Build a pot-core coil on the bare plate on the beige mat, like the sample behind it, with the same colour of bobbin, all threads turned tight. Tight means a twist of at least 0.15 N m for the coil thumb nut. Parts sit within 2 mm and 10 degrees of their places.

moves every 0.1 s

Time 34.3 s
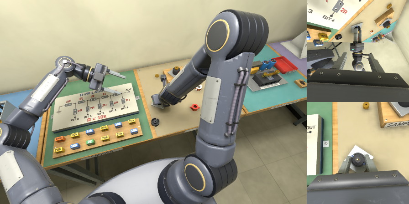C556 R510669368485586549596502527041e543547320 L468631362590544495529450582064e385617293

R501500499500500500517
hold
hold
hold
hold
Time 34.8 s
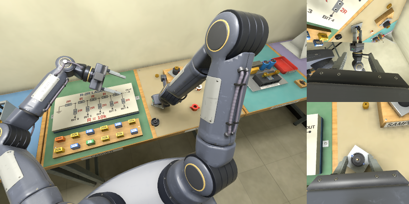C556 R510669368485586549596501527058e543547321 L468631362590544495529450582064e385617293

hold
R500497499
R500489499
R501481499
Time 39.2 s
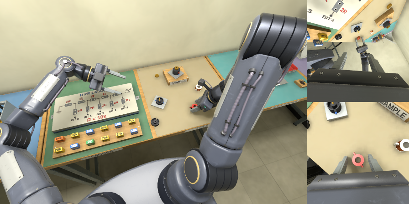C556 R555670358462590522552501586058e559546316 L468631362590544495529450582064e385617293

hold
hold
hold
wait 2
R499496499500500500494
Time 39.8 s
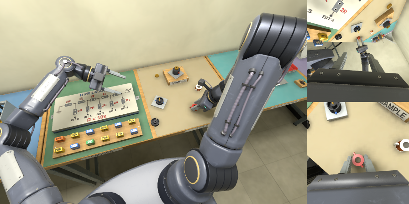C556 R555670358462590522552501586034e559546316 L468631362590544495529450582064e385617293

R499487499
R497475500
R492463501501501500500
R483458503500504500500
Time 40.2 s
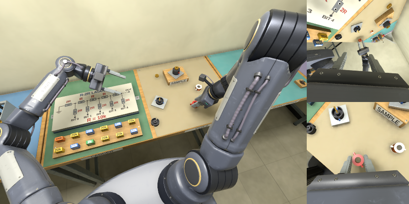C556 R554660359462590523552500585034e558541308 L468631362590544495529450582064e385617293

R470462505500507500500
R460472508500509500500
R452486509500511501500
R447498510500512501500
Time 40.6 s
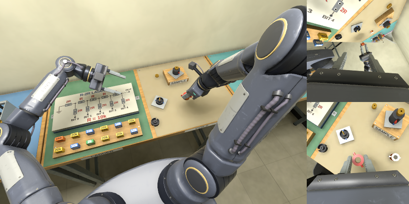C556 R538649362465590527562500578034e554535297 L467631362590544495529450582064e385617293

R447507510500512501500
R449510510500512501500
R454511509500511501500
R461512507500509501500
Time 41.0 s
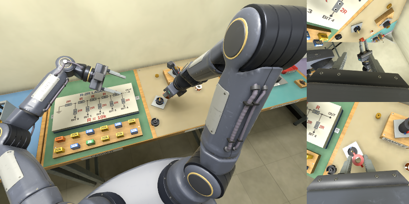C556 R517653367470590532575501566034e542536303 L468631362590544495529450582064e385617293

R475511504500506501500
R486509502
R495504500500501500500
hold
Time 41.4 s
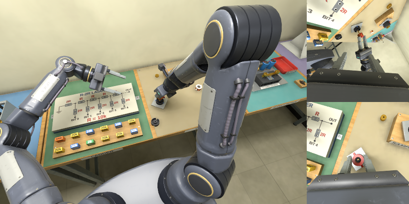C556 R509657368471590534579502562034e536538307 L468631362590544495529450582064e385617293

hold
hold
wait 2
R501501499
R500503499501500499500
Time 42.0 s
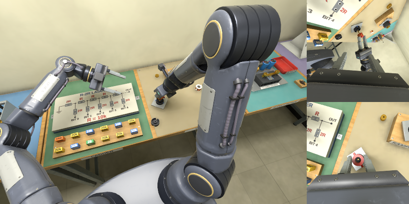C556 R510657368471590534578502562034e536538307 L468631362590544495529450582064e385617293

R500505498501501499500
R500505498
R501505499
R500505500
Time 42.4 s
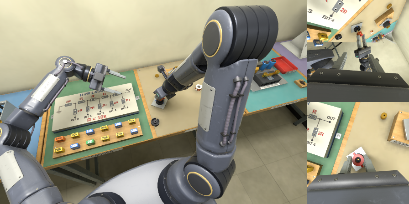C556 R509659368473590534579501561034e537539309 L468631362590544495529450582064e385617293

R500505500
R500504499
R500504498
R501505499
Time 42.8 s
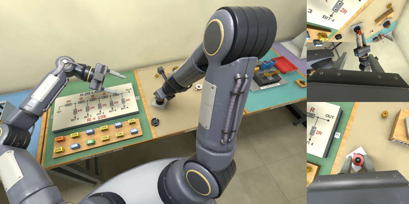C556 R509661368473590535579501561034e539541311 L468631362590544495529450582064e385617293

R501505499
R500505499
R500505499
R500505499
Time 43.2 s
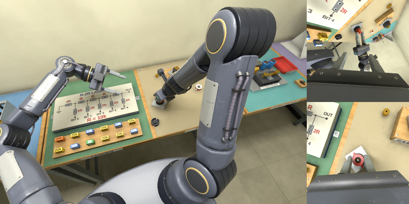C556 R509664368473590535579501561034e541542314 L468631362590544495529450582064e385617293

R500504499
R501504499
R500503499
R500503499
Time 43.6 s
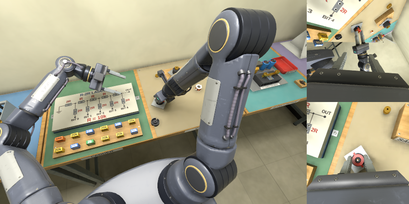C556 R509666368473590535579501561034e543544316 L468631362590544495529450582064e385617293

R500502499
hold
hold
R500499499
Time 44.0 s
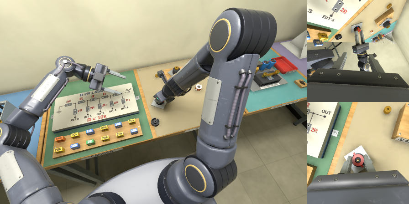C556 R509666368472590535579501561034e544544317 L468631362590544495529450582064e385617293

hold
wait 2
R501500499500500500530
hold
hold
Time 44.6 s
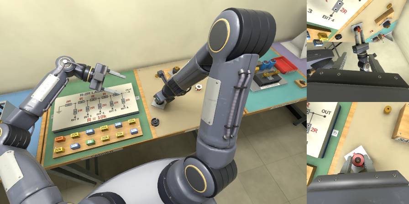C556 R509666368472590534579501561034e543544317 L468631362590544495529450582064e385617293

hold
hold
hold
hold
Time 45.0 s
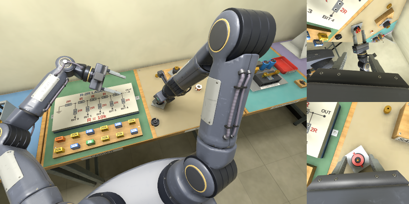C556 R509666368473590534579501561064e543544317 L468631362590544495529450582064e385617293

R500499499
R500498499
R500491499
R500482498501499500500
